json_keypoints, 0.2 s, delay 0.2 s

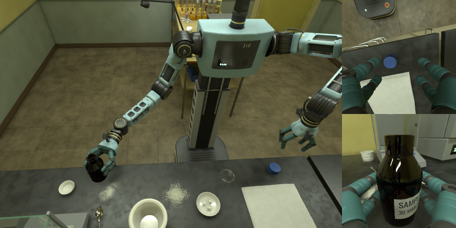R 495 -621 62, 92 -37 -8, -37 -93 0, 60, tips 19 -37 130, 19 39 131, -19 39 131, -19 -38 131. L 480 183 148, 0 0 -100, 21 98 0, 63, tips 19 40 131, 19 -40 131, -19 -40 131, -19 40 131. Camera 943 -362 826, -70 6 -72, 7 100 2
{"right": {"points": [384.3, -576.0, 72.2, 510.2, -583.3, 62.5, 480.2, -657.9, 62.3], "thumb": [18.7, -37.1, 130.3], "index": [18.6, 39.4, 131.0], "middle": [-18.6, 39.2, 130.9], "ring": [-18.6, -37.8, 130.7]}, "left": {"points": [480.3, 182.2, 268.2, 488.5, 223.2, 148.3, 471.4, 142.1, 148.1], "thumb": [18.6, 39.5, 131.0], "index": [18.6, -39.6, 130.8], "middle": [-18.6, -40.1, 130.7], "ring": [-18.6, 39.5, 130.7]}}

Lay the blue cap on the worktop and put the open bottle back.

{"right": {"points": [384.5, -575.5, 68.5, 507.7, -589.9, 58.7, 483.1, -650.8, 58.6], "thumb": [18.7, -5.1, 122.2], "index": [18.6, -11.3, 110.8], "middle": [-18.6, -11.6, 110.7], "ring": [-18.6, 11.4, 110.8]}, "left": {"points": [480.0, 182.5, 268.3, 488.2, 223.4, 148.4, 471.1, 142.2, 148.2], "thumb": [18.6, 39.7, 131.0], "index": [18.6, -40.0, 130.8], "middle": [-18.6, -40.5, 130.7], "ring": [-18.6, 39.9, 130.8]}}
